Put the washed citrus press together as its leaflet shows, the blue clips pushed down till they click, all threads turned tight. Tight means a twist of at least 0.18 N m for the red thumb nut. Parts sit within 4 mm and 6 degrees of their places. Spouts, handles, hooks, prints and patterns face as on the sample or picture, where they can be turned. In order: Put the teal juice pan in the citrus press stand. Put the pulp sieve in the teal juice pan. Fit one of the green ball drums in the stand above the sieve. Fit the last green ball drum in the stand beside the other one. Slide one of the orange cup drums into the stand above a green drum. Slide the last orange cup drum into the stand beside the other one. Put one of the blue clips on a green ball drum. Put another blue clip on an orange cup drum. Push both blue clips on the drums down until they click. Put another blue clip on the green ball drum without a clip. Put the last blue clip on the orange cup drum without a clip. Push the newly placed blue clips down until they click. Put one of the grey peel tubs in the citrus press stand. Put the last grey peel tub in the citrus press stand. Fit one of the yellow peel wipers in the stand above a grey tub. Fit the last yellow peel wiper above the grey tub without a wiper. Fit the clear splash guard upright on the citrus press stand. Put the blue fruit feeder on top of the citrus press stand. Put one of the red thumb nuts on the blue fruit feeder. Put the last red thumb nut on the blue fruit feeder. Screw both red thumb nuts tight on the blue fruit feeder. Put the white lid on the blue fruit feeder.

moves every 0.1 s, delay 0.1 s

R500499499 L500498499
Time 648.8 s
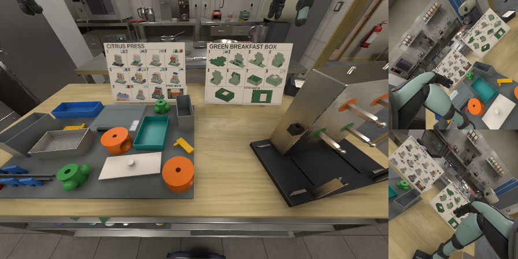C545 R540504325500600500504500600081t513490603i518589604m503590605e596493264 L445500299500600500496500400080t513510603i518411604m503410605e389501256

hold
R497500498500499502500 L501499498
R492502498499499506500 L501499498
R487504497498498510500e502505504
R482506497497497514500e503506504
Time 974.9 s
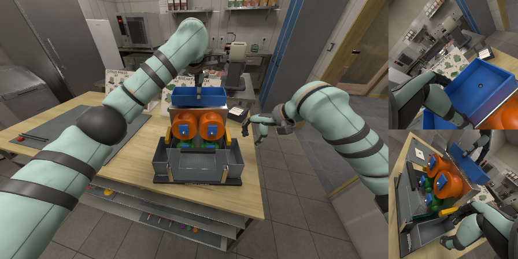C538 R550575333493600498451499587036t512515604i518564605m504563605e613571276 L506549370504600501497501400080t512509604i518414605m503415606e450541307

L498504498
L499501498
L499499498
hold
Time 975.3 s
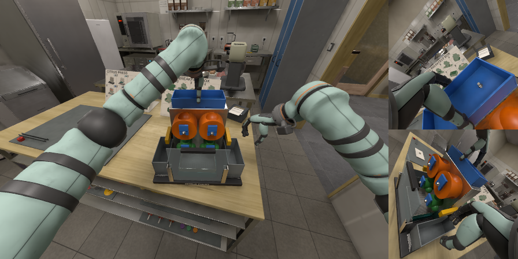C538 R550575333493600498451499587036t512515604i518564605m504563605e613571276 L505552370504600501497501400080t512509604i518414605m503415606e449543307

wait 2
Lt500481503i499509502m500511500
Lt499500500i500501500m500501500
Lt500501500i500499500m500499500
Lt500501500i500499500m500499500
Lt500501500i500499500m500498500
Lt500501500i500499500m500497500
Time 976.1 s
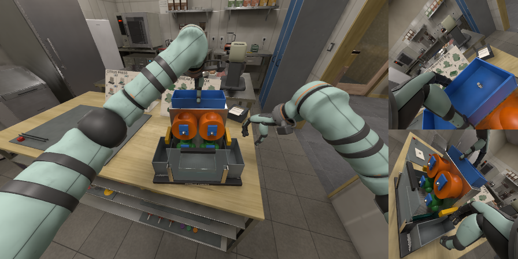C538 R550575333493600498451499587036t512515604i518564605m504563605e613571276 L505552370504600501497501400080t512512603i518410604m503412606e449543307

Lt501507496i500494496m500491495
Li500491494
Lt501504498i500490494m500494497
Li500496497
Li500499498
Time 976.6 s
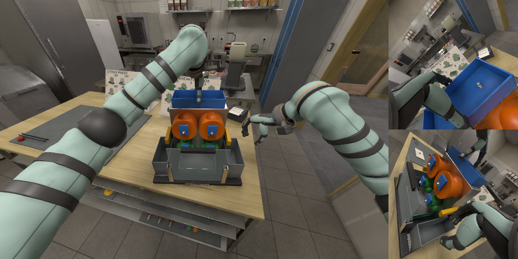C538 R550575333493600498451499587036t512515604i518564605m504563605e613571276 L505552370504600501496501400080t513519599i518404601m503404602e449543307

Li500500499
Lt500500499
Li500498498
Li500497498
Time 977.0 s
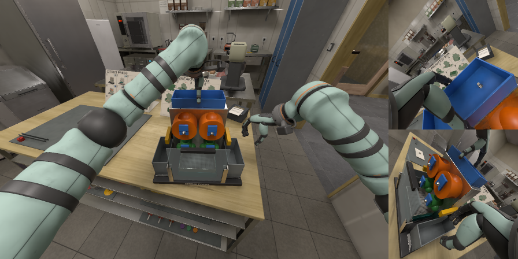C538 R550575333493600498451499587036t512515604i518564605m504563605e613571276 L505552370504600501497501400080t513518600i518406602m503403602e449543307

Li500497498
L499494498i500497498
L499484498i500497498
L493480492500503500500i500497498
L482483480500508500500i500497498
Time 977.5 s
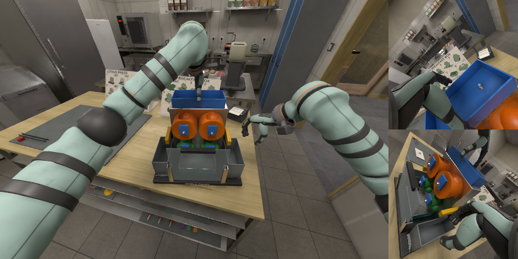C538 R550575333493600498451499587036t512515604i518564605m504563605e613571276 L506549370504600501496501400080t513518599i517407602m503403602e450541307

L472489470500512501500i500497498
L466494465500515501500i500497497
L464498462499517501500
L464499461499517501500
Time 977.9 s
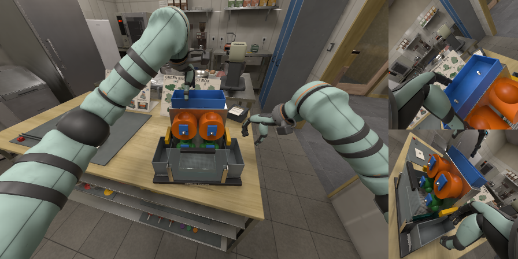C538 R550575333493600498451499587036t512515604i518564605m504563605e613571276 L495544359503600502480502402080t513518599i517407603m503403602e436545307

L465499461499517501500
L466499462499517501500e461511488
L466498462499516501500e463510486
L465498461499516501500e464508484
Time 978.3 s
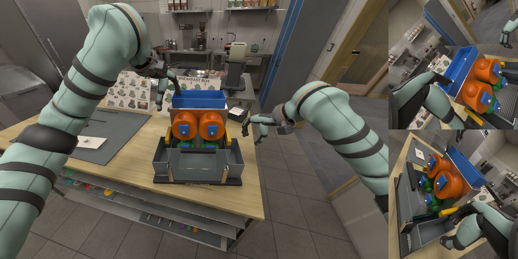C538 R550575333493600498451499587036t512515604i518564605m504563605e613571276 L480544343502600501455502410080t513518599i517407603m503403602e416550303

L465499462498517502500e465508482
L466499463498517502500e466507480
L471499467499514501500i501497498e472506481
L478499474499511501500i501497498e480505485
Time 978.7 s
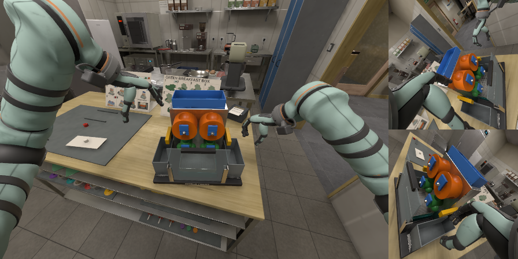C538 R550575333493600498451499587036t512515604i518564605m504563605e614571276 L465544327501600501435501424080t513518599i517407602m503403602e401553295

L487499484499507501500i500497498
L495499493
Li500497497
hold
